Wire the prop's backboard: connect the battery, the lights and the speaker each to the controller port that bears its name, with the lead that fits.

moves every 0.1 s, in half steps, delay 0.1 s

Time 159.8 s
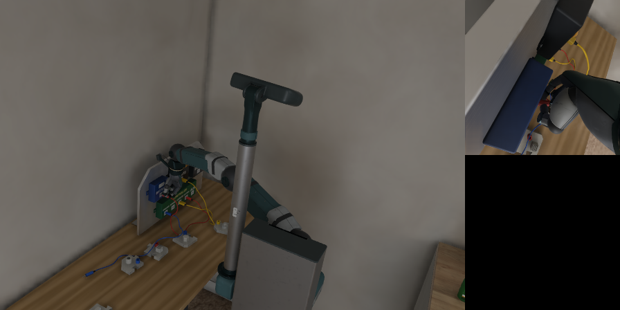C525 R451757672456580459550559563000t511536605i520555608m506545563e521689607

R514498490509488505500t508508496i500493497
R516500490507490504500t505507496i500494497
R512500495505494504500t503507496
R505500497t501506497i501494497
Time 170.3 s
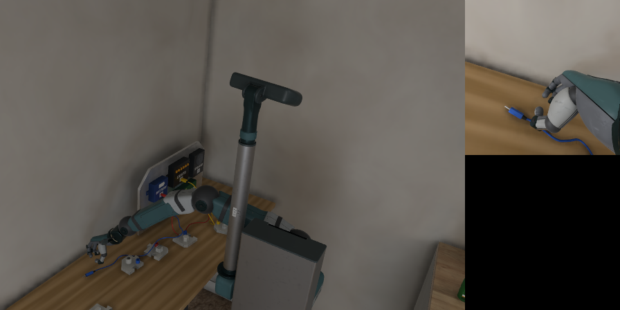C525 R392791595477594474425500566014t517526607i517567608m506544574e498693571

R501536456500492500500
R502536473
R502530488
R499516497
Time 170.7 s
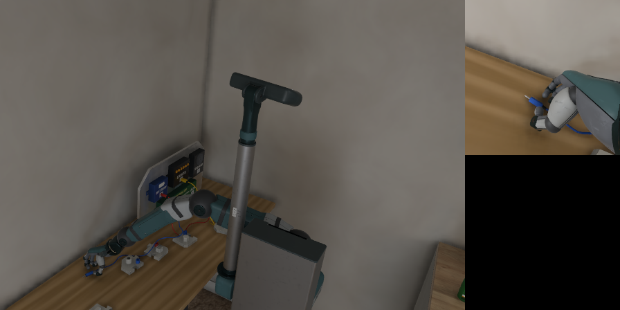C525 R392798587479594473422500563014t517526607i517567608m506544574e496696568

hold
hold
Rt500505500i500495500
hold
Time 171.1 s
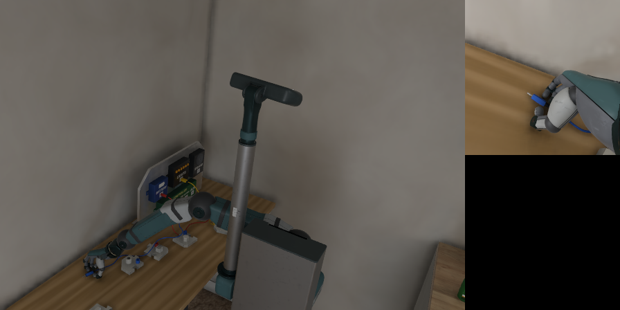C525 R392800586478594473422500562014t517526606i517567608m506544574e495698568

Ri500495500
R502502501i500495500
Ri501495500
Rt500502500i501495500
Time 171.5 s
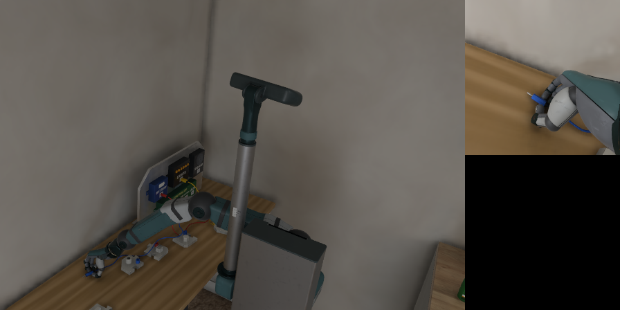C525 R392800586478594473422500562006t518531606i518561608m506544574e495698568

Rt500503500i501495500
Rt500504500i500495500
Rt500503498i500496497
Rt502513492i503488491m500500497
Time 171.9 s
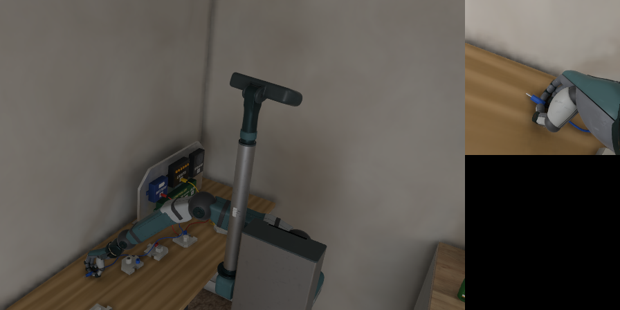C525 R392800586478594473422500563002t518533607i518556609m506544574e495698568

Rt503522486i505481485
Rt502518490i504483489m500500497
R500496500t502513493i503487492m500500497
R500474500t501509496i502490495m500500497
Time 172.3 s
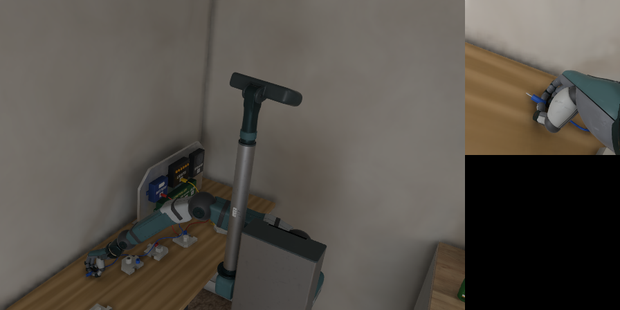C525 R392800587479594473422500563000t518535605i519555607m507544571e495698568

R500450500i502491495m500500497
R500440500m500500497
R501446498
R500466500i501490494m500500497
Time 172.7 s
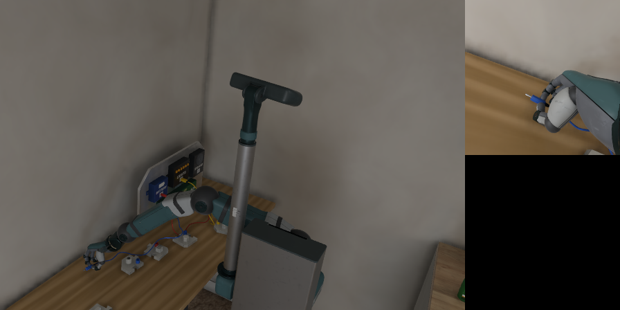C525 R392791587478594473422500563000t518535606i520556607m507544567e497691568

hold
Rm500500497
hold
R502496501
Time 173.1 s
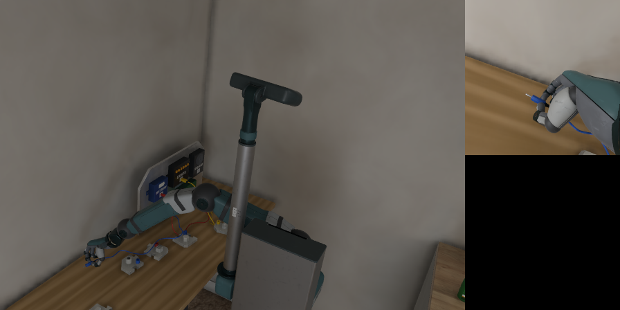C525 R392788587478594473422500563000t518535606i519556607m507544564e498689567

R508476507498502499500
R518450516498506499500
R527422526496510501500
R534402532494514500500
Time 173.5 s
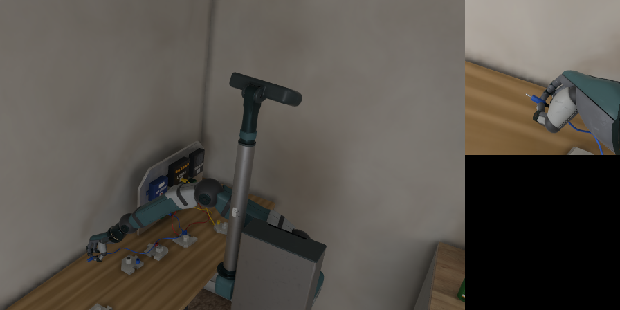C525 R395781589478594473424501565000t518535606i519556607m507544563e500684568

R541392536494516500500t502510494i502489493m500501500
R550392541494516500500t502513493i503487492
R562398549492520499500t502515491i502485489
R572408557492522499500t503518489i502483487
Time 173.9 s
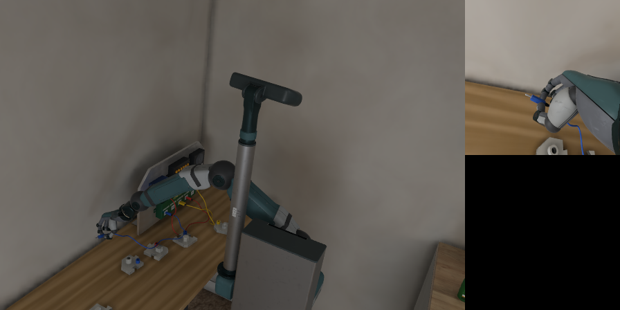C525 R404758597473592471432503573000t517535605i520556607m507545563e510667569

R583424562491524501500t503520487i504481486
R592438566491528501500t504522486i505479484
R600450568489530501500
R603460571489530501500
